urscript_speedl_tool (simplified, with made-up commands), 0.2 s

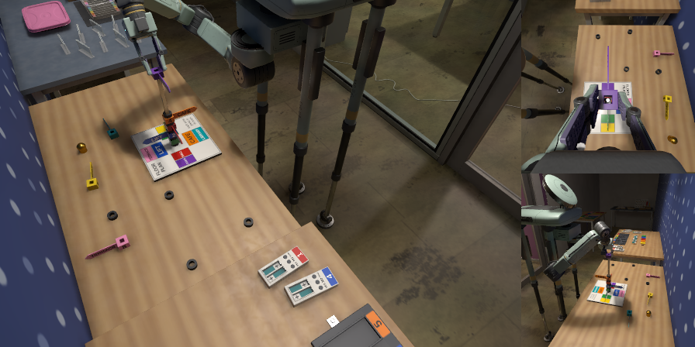R -320 607 950, 30 82 -49, -86 0 -52, 31. Base. Camera 944, 0 76 65, 100 0 0

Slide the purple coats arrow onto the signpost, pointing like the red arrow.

speedl(in_tool([-0.028, 0.000, 0.041, 0.00, 0.00, 0.00]), a=5)
rq_move(206)
set_base([0.000, 0.000, 0.00])
